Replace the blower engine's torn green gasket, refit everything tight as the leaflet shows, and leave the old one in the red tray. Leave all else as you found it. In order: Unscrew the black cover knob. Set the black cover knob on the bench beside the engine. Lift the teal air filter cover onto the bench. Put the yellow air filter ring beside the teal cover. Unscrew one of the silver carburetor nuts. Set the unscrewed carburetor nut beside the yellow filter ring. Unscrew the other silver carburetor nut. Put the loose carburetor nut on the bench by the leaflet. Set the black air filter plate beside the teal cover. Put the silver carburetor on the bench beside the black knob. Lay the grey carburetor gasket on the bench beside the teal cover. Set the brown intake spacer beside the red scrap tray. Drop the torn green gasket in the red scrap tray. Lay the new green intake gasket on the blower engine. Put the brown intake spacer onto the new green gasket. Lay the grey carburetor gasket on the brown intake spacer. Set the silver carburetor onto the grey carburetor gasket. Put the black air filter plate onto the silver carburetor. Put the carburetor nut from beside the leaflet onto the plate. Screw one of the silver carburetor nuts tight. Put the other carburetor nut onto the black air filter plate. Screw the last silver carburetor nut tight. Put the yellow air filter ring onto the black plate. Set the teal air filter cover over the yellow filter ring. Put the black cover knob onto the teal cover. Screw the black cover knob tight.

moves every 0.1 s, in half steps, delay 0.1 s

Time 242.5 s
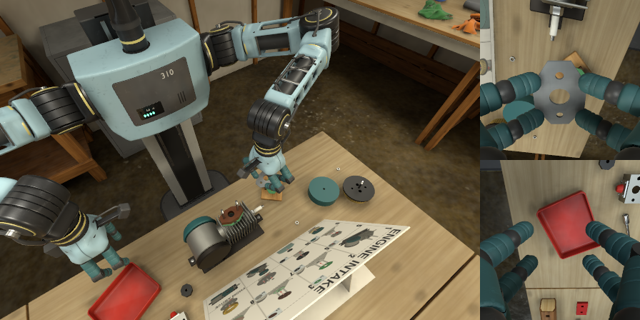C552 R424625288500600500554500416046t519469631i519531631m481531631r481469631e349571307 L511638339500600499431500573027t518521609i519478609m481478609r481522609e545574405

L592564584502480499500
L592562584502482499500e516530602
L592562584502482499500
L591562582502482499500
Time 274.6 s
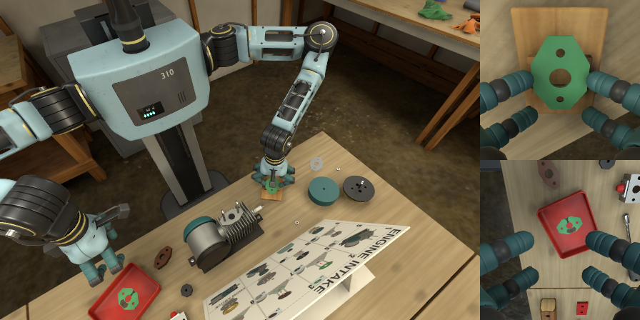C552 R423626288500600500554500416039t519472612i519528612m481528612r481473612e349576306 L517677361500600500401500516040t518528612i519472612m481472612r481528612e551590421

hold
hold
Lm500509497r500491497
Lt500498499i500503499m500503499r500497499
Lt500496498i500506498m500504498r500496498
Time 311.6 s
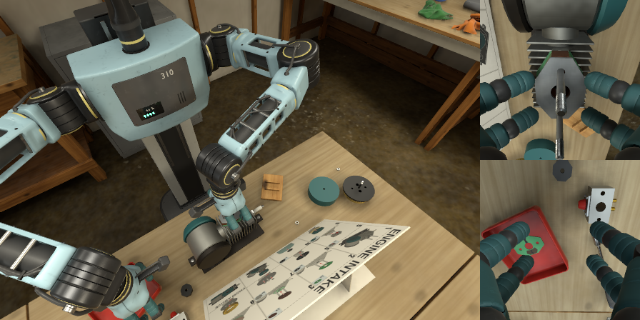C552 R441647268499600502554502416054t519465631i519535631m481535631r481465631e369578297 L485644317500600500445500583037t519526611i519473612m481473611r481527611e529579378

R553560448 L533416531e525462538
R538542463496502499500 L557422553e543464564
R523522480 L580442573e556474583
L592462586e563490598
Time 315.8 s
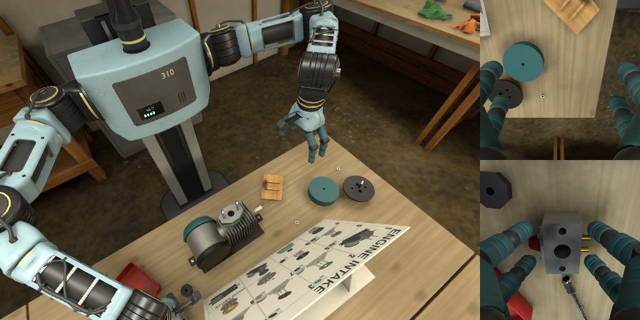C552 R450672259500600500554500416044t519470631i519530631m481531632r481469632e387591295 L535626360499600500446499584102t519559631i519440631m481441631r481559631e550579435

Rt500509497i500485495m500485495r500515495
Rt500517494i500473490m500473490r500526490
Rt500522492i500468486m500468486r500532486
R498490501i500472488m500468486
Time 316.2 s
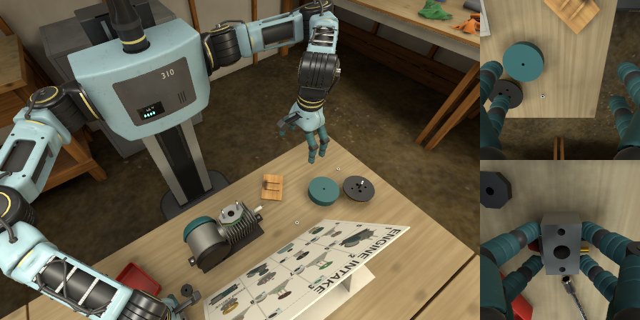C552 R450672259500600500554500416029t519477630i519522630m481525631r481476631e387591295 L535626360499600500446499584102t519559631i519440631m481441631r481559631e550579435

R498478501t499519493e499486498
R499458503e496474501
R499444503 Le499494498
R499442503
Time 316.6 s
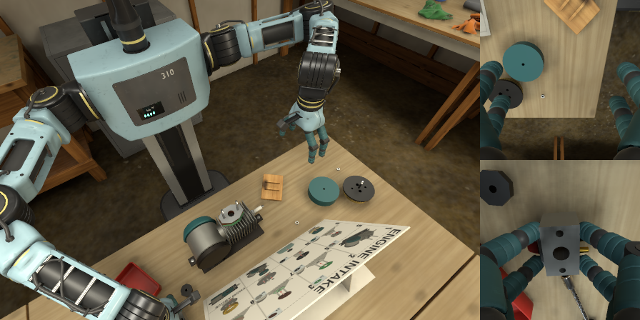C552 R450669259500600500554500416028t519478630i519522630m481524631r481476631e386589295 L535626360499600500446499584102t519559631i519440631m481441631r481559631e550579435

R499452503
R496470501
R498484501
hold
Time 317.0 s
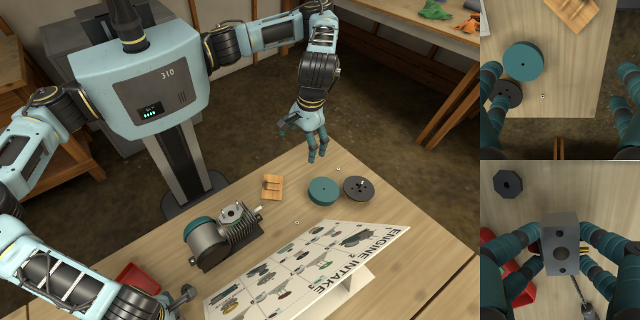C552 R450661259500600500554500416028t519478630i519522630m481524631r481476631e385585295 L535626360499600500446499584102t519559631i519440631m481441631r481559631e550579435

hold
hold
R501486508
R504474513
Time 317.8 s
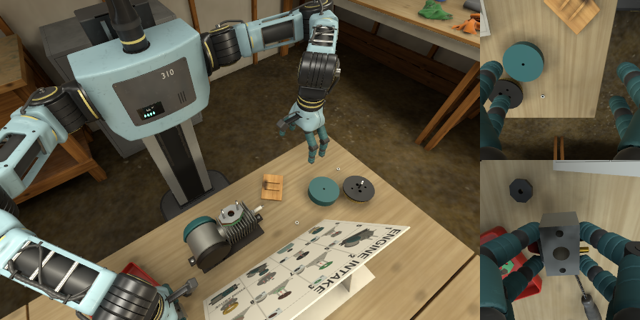C552 R452653263500600500554500416028t519478630i519522630m481524631r481476631e384582295 L535626360499600500446499584102t519559631i519440631m481441631r481559631e550579435

R544408578e515458508
R550418591e526454510
R554426598502502499500
R556428602502504499500
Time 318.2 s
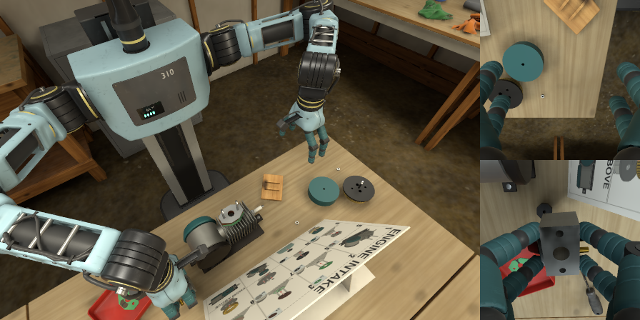C552 R459638275500600499553499415028t519478630i519522630m481524631r481476631e385575296 L535626360499600500446499584102t519559631i519440631m481441631r481559631e550579435

R556430604
R558430603
R559432605500502500500
R559436605500504500500e560462525
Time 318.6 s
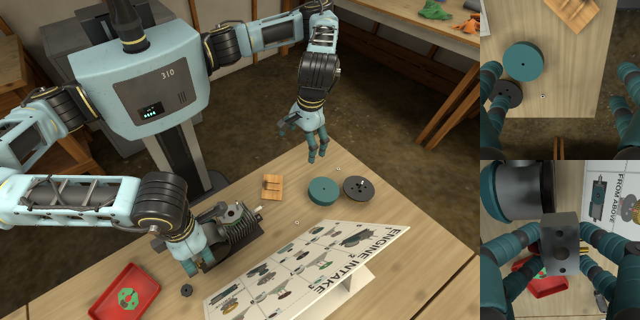C552 R469627291500600500551499414028t519478630i519522630m481524631r481476631e391569298 L535626360499600500446499584102t519559631i519440631m481441631r481559631e550579435

R560446609e564464530
R558458610e567470531
R553480601502502499500e564482530
R546498584502502499500
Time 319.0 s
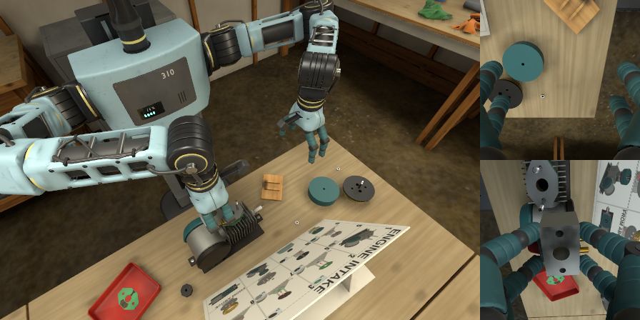C552 R480619309500600499550499413028t519478630i519522630m481524631r481476631e402563303 L535626360499600500446499584102t519559631i519440631m481441631r481559631e550579435

R531516557
R515524533
R504520513
hold
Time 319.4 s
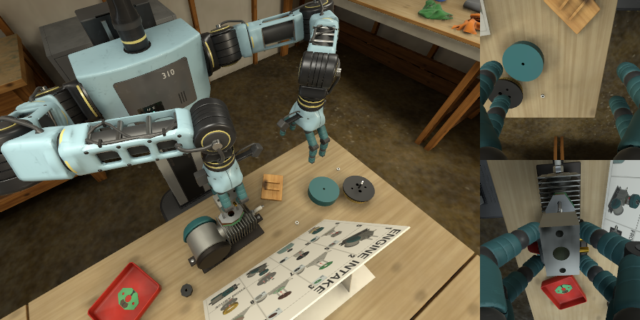C552 R485621318500600500549500413028t519478630i519522630m481524631r481476631e409563306 L535626360499600500446499584102t519559631i519440631m481441631r481559631e550579435

hold
R496500501
hold
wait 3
R496498499
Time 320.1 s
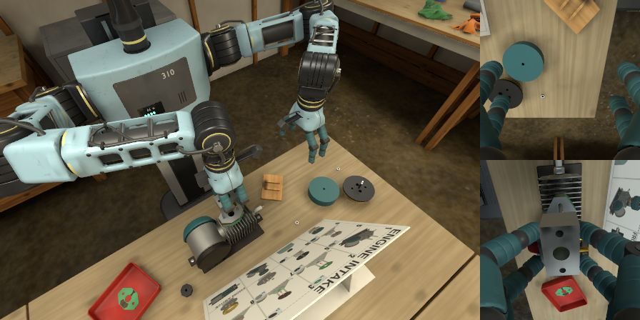C552 R485622318500600500549500413028t519478630i519522630m481524631r481476631e409563306 L535626360499600500446499584102t519559631i519440631m481441631r481559631e550579435

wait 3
R497502499
R497508499
R497512499500502500500
R497512499
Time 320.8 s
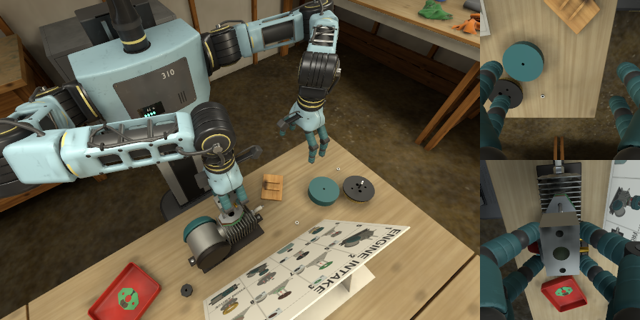C552 R485622318500600500549500413028t519478630i519522630m481524631r481476631e409564305 L535626360499600500446499584102t519559631i519440631m481441631r481559631e550579435

R497512499
R496510501
R496506501
hold
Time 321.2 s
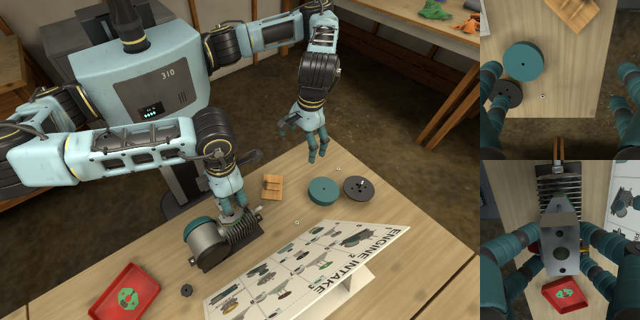C552 R485625318500600500548500412028t519478630i519522630m481524631r481476631e409565305 L535626360499600500446499584102t519559631i519440631m481441631r481559631e550579435

hold
hold
R498504501
R498512501
R496516501
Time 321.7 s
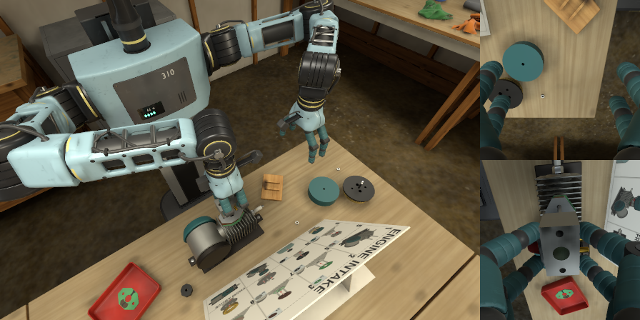C552 R485626318500600500548500412028t519478630i519522630m481524631r481476631e409565305 L535626360499600500446499584102t519559631i519440631m481441631r481559631e550579435

R496518501
hold
hold
hold
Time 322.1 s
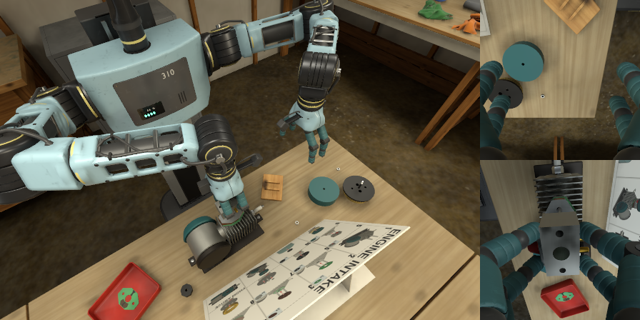C552 R485628318500600500548500412028t519478630i519522630m481524631r481476631e410566305 L535626360499600500446499584102t519559631i519440631m481441631r481559631e550579435

Rt500518494m500468485r500531486
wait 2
R496508501
R496518501
R498530501
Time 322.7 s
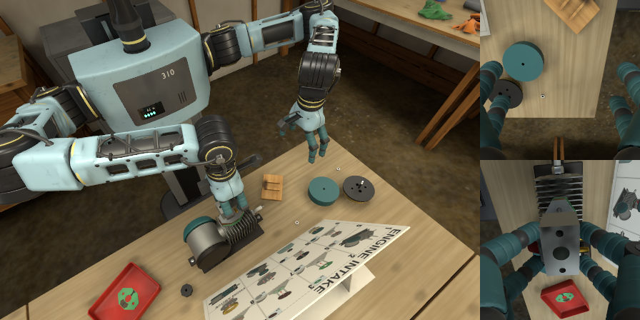C552 R485630318500600500548500412028t519478630i519522630m481524631r481476631e410567304 L535626360499600500446499584102t519559631i519440631m481441631r481559631e550579435

R498534501
R498532501
R496524501e504506499
R496514501
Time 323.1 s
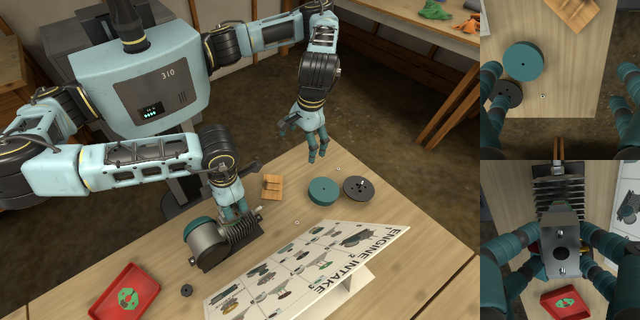C552 R485635318500600500548500412028t519478630i519522630m481524631r481476631e410569304 L535626360499600500446499584102t519559631i519440631m481441631r481559631e550579435

hold
hold
hold
Rt499513496i500479492m500475490r500524490 L508506498499504498500
Rt500505499i500493498m500491498r500509498 L522514495499508498500
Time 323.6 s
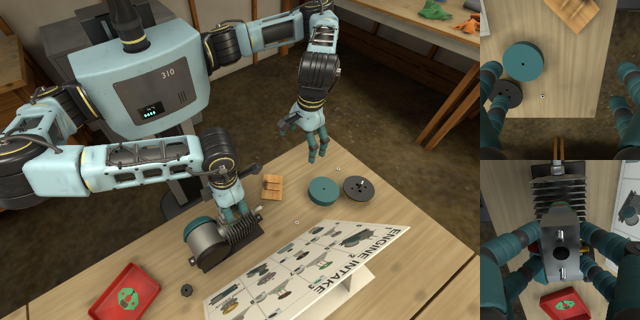C552 R485636318500600500548500412028t519478630i519522630m481524631r481476631e410569304 L535626360499600500446499584102t519559631i519440631m481441631r481559631e550579435

Rt500499500i500501500m500501500r500499500 L547528489499514498500
R498496501t500497500i500503500m500503500r500497500 L569542486500520500500
R497488499t500495500i500504500m500504500r500495500 L591556482500528500500
R496474499t500491500i500509500m500507500r500492500 L606566477499532498500
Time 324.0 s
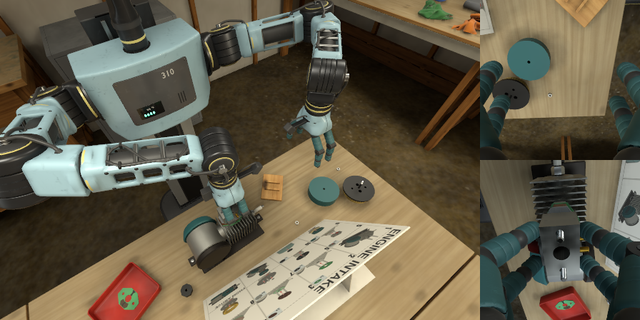C552 R485636318500600500548500412033t519476630i519524630m481527631r481474631e410569304 L541629359500600500451500587102t519559631i519440631m481441631r481559631e550580434

R488450495500498500500 L614572476499536498500
R474434490t499495501m500504500r500496500 L616574476499536498500
R444438476500498500500i500503501 L619574477499536496500e502516455
R414454460500498500500e414480479 L617572478499536496500e501516445
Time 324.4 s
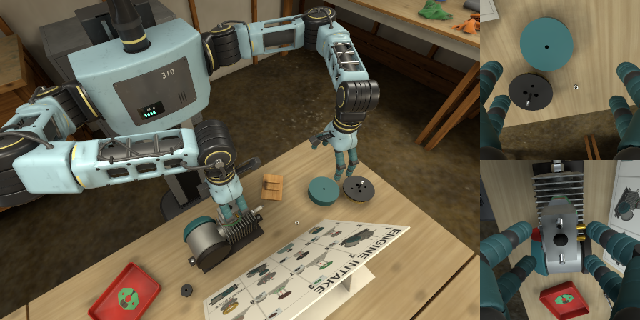C552 R484630317500600500549500413049t519467630i519532630m481532631r481467631e408567304 L559641354499600501469499595102t519559631i519440631m481441631r481559631e551583430

R391476449e393490475 L610566477497534497500
R379490442501496502500e383502476 L598558479497530497500
R376500441501496502500e383510483 L577546484497524497500
R376504441501496502500e379520488 L553534489499518496500
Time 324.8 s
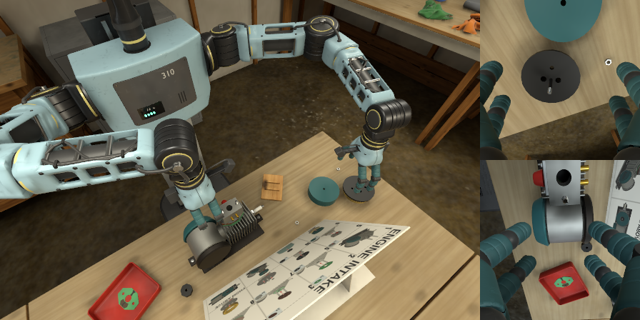C552 R469624310501600500550499413051t518467631i519533631m481533631r481467631e392564300 L578652350499600501487499599102t519559631i519440631m481441631r481559631e551586421

R377506443e379524496 L530518495
R374506441501496502500e382526506
R374506441 L502500499
R377506443
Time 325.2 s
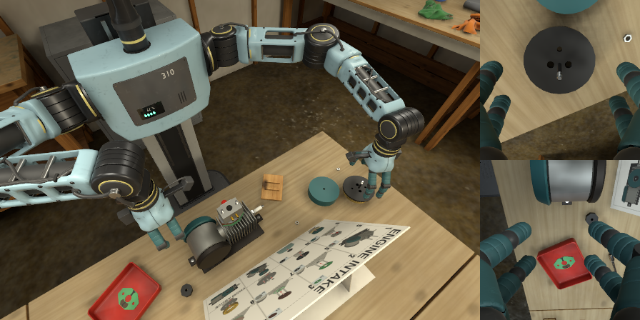C552 R449625300501600500552499414051t518467631i519533631m481533631r481467631e372567299 L585657349500600500495500600102t519559631i519440631m481441631r481559631e550588416

R384506447501498502500
R397506453499496503500
R419504463
R444502476
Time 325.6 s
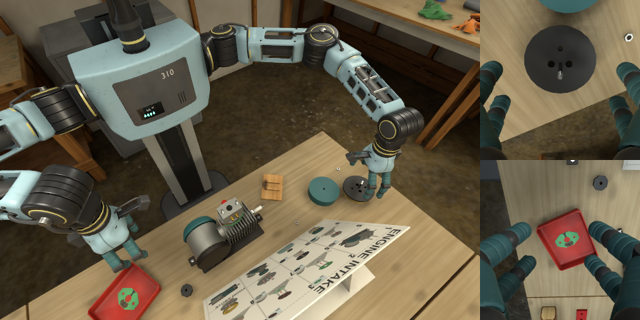C552 R431625291502600500553499415051t518467631i519533631m481533631r481467631e354573304 L585657349500600500495500600102t519559631i519440631m481441631r481559631e550588416

R467502488
R484500495
R493500498501500502500
hold
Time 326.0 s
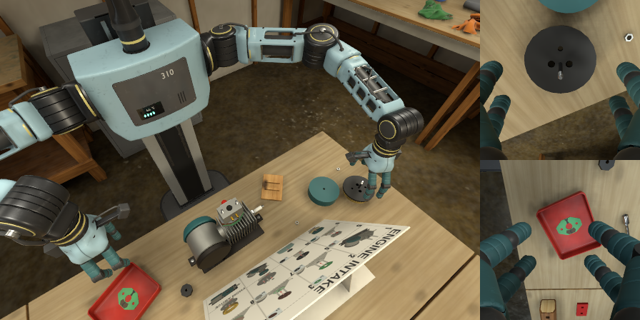C552 R423626288501600500554499416051t518467631i519533631m481533631r481467631e348576306 L585657349500600500495500600102t519559631i519440631m481441631r481559631e550588416

hold
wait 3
R501498502
hold
hold
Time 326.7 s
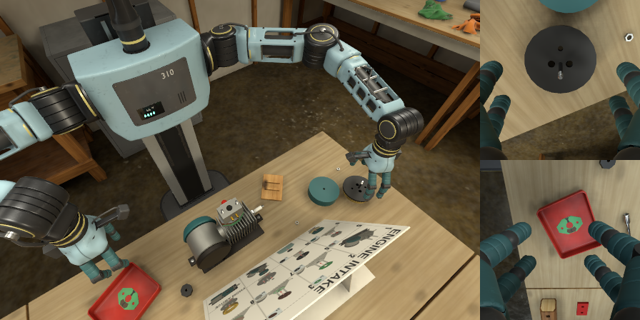C552 R423626288500600500554500416051t518467631i519533631m481533631r481467631e349576306 L585657349500600500495500600102t519559631i519440631m481441631r481559631e550588416

R499500503
R499500503
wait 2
Rt500502500i500496500m500496500r500503500 L499508503
Rt500510498i500485497m500486497r500514497 L497520503
Rt500504500i500495499m500495500r500505500 L497540503
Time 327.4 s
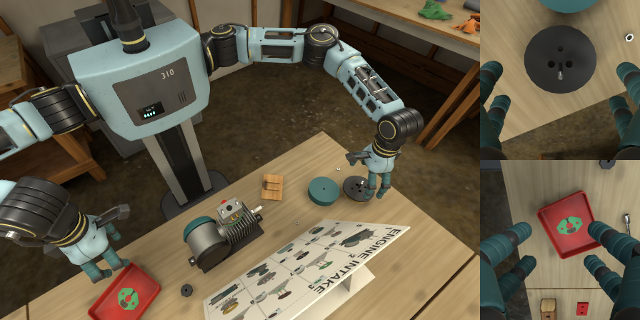C552 R423626288500600500554500416048t518468631i519532631m481531631r481469631e349576306 L585657349500600500495500600102t519559631i519440631m481441631r481559631e550589416

Rt500512497i500483495m500483496r500517496 L497554503
Rt500498501i500504501m500504501r500496501 L499560503
L499558503
Rm500509502r500491502 L499546503
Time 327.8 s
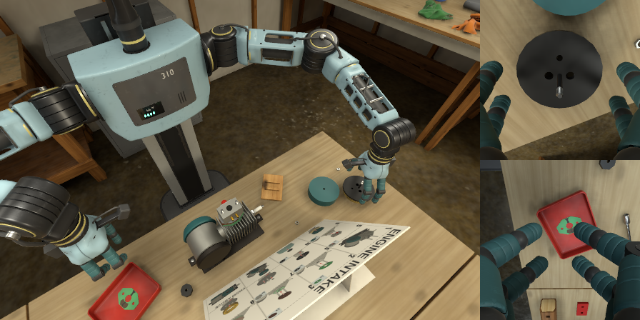C552 R423626288500600500554500416031t518475630i519522629m481522630r481478629e349576306 L585666349500600500495500600102t519559631i519440631m481441631r481559631e550592415

Ri500505501 L499532503
L499516503
hold
hold
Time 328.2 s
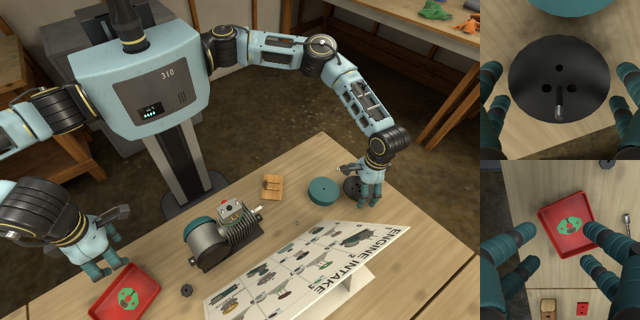C552 R423626288500600500554500416041t518471631i519529631m481528631r481471631e349576306 L585671349500600500495500600102t519559631i519440631m481441631r481559631e550595414

L498500501
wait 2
Lt500489500i500512500m500512500r500488500
Lt500496501i500505501m500506501r500494501
Lt500496500i500503500m500504500r500496500
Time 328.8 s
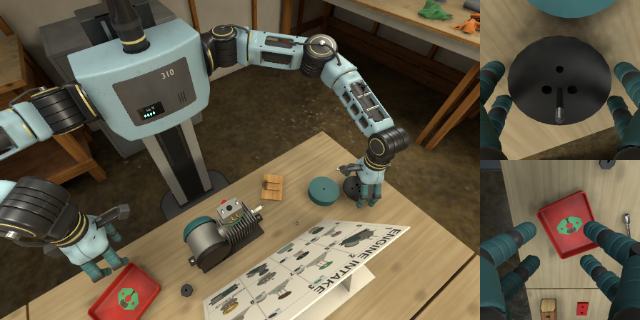C552 R423626288500600500554500416042t518471631i519529631m481528631r481471631e349576306 L585672349500600500495500600092t519554631i519445631m481446631r481555631e550595414

Lt500495500i500504500m500504500r500496500
Lt500496500i500503500
Lt500496500i500504500m500504500r500496500
Lt500498500
Lt500493500i500510501m500511501r500491501
Lt500489501i500517501m500518501r500483501
Lt500488501i500518501m500519501r500482501
L499492503
L499484503
L499468503r500484500
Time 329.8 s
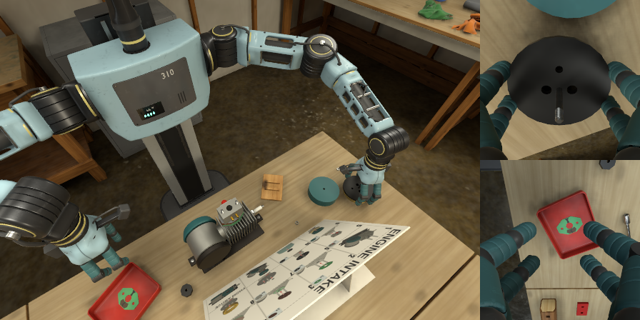C552 R423626288500600500554500416042t518471631i519529631m481528631r481471631e349576306 L585671349500600500495500600083t519549631i519450632m481450631r481549632e550594414

L499450503
L498442501e502474506
L498446501e501472504
L498460501e501480502
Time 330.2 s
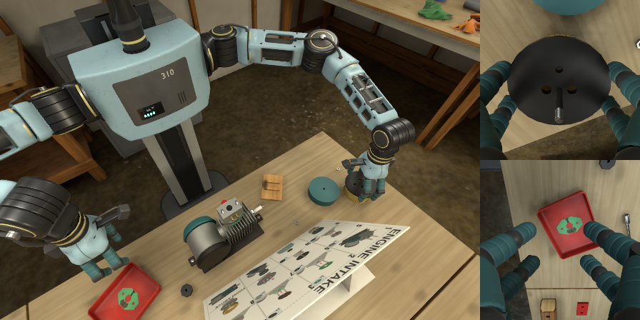C552 R423626288500600500554500416042t518471631i519529631m481528631r481471631e349576306 L585664349500600500495500600083t519549631i519449632m481450631r481549632e550592415

hold
hold
hold
hold
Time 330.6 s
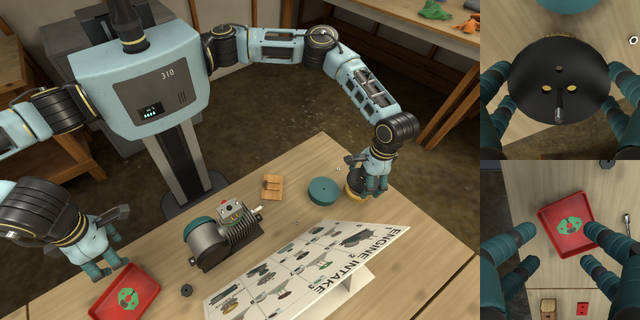C552 R423626288500600500554500416042t518471631i519529631m481528631r481471631e349576306 L585660349500600500495500600083t519549631i519449632m481450631r481549632e550590416

L487494498500498500500
L473488494500496500500
L447476485500492500500
L426464478500490500500
L402456470500486500500
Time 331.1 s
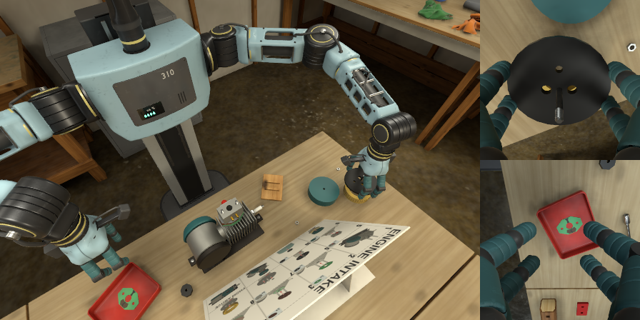C552 R424626288500600500554500416042t518471631i519529631m481528631r481471631e349576306 L582659348500600500493500600083t519549631i519449632m481450631r481549632e550589417

L388450466500484500500
L379446463498482501500e498476492
L375444462501482502500e495474478
L375444462501482502500e493472471
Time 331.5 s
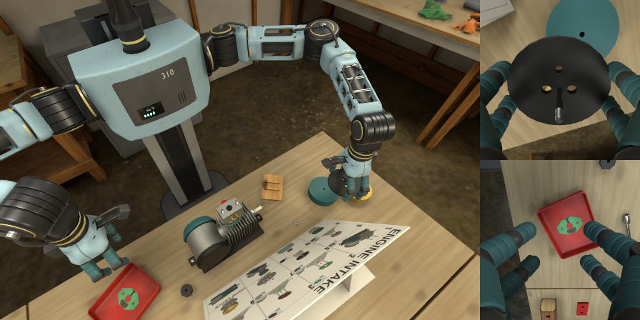C552 R423626288500600500554500416042t518471631i519529631m481528631r481471631e349576306 L565652343501600500485500599083t519549631i519449632m481450631r481549632e550586418

L375444462501482502500e490470463
L375446462501482502500
L375444462501482502500
L374444460501482502500
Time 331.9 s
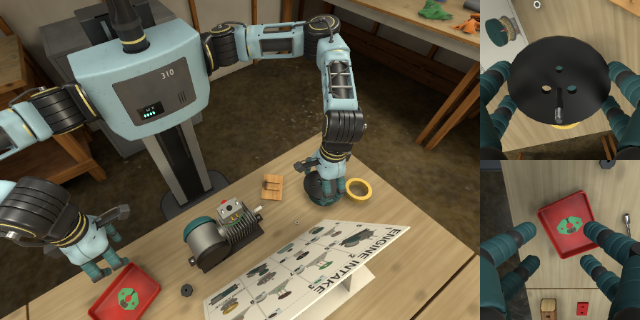C552 R423626288500600500554500416042t518471631i519529631m481528631r481471631e349576306 L545643336501600500474500597083t519549631i519449632m481450631r481549632e549581413

L374444460499482503500
L375446462499482503500
L377446462499482503500e466466433
L377448462500482500500
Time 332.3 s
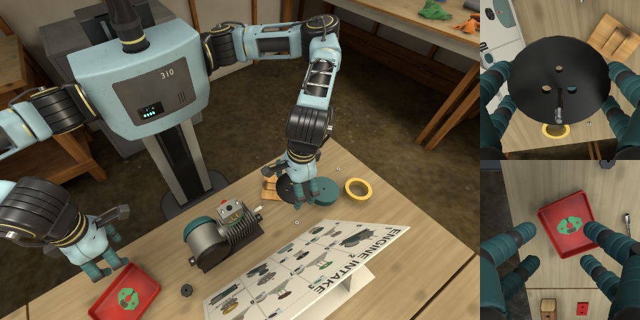C552 R423626288500600500554500416042t518471631i519529631m481528631r481471631e349576306 L524634330500600500465500593083t519549631i519449632m481450631r481549632e546577404

L374452460500482500500
L372460461501482502500
L373472463499482503500
L382486466499484503500e442484430
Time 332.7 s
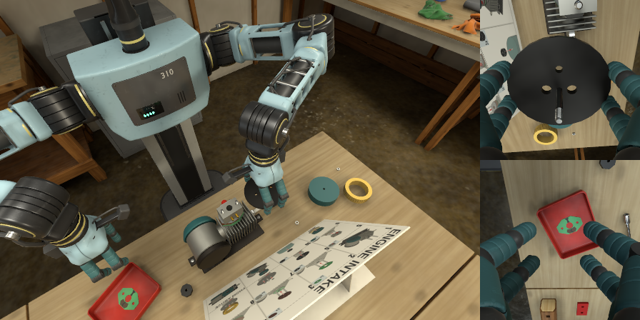C552 R423626288500600500554500416042t518471631i519529631m481528631r481471631e349576306 L504626323501600500455500589083t519549631i519449632m481450631r481549632e538571392

L400502471498486501500
L433516481
L463526491
L487524498
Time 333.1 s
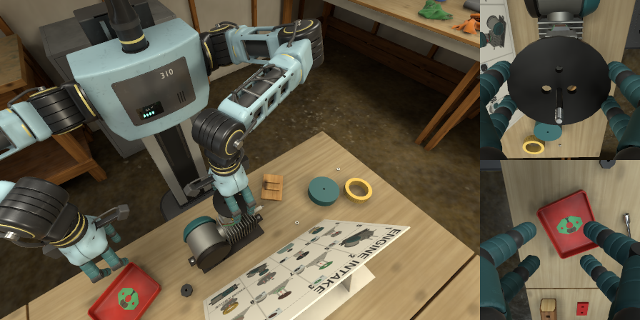C552 R423626288500600500554500416042t518471631i519529631m481528631r481471631e349576306 L487625318501600500448500585083t519549631i519449632m481450631r481549632e529569381

hold
hold
hold
L499498503
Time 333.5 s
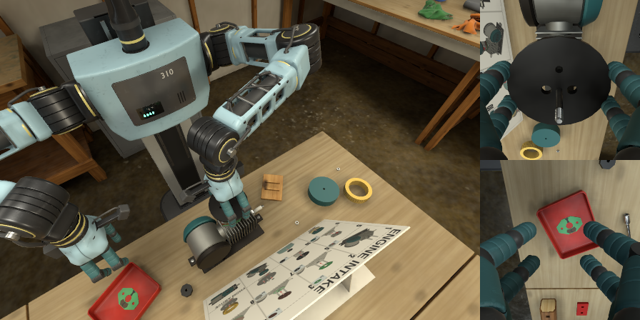C552 R423626288500600500554500416042t518471631i519529631m481528631r481471631e349576306 L485628317500600500447500585083t519549631i519449632m481450631r481549632e529571380

hold
L501502502500498500500
L503508503
L503514503
L501516504
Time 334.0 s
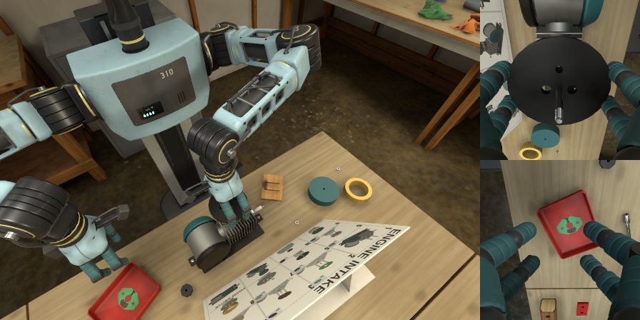C552 R423626288500600500554500416042t518471631i519529631m481528631r481471631e349576306 L485629317500600500447500585083t519549631i519449632m481450631r481549632e529571380

L501514502
hold
hold
hold
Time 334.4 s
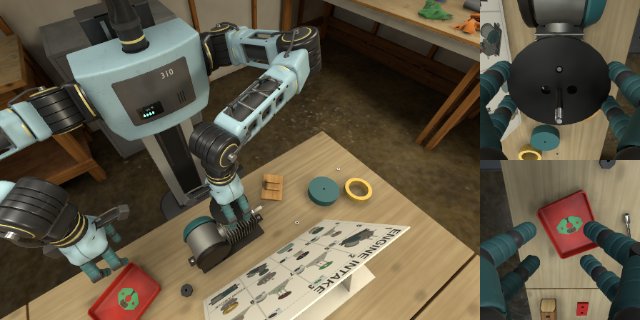C552 R423626288500600500554500416042t518471631i519529631m481528631r481471631e349576306 L485631317500600500447500585083t519549631i519449632m481450631r481549632e529572380

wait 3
L502500506
Lt499489500i501517500m501519500r501484500
Li501517500m501519500r501484500
L501498504i501517500m501519500r501484500
Li501517501m501519501r501484501
Li501517501m501519501r501484500
Li501517501m501519501r501484500
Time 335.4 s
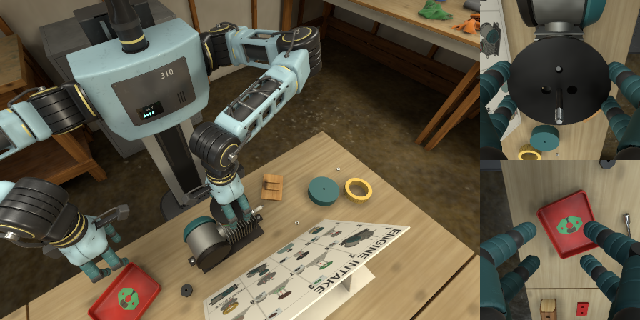C552 R423626288500600500554500416042t518471631i519529631m481528631r481471631e349576306 L485632317500600500447500585083t519549631i519450631m481450631r481549632e529572380

L501500502i501517501m501518500r501484500
L501504502i501517501m501518500r501484500
L501510502i501517500m501518500r501484500
L501512504i501517500m501518500r501484500
L501510504i501517500m501518500r501484500
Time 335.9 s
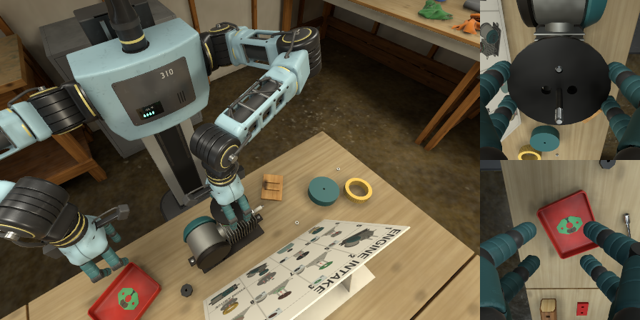C552 R423626288500600500554500416042t518471631i519529631m481528631r481471631e349576306 L485633317500600500447500585083t519549631i519450631m481450631r481549632e529573380

Li501517501m501518500r501484500
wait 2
Lt500491501i501513501m501514501r501488501
Lt500497500i500504500m500505500r500496500
Lt500501500i500499500m500499500r500501500
Lt500503500i500497500m500497500r500503500
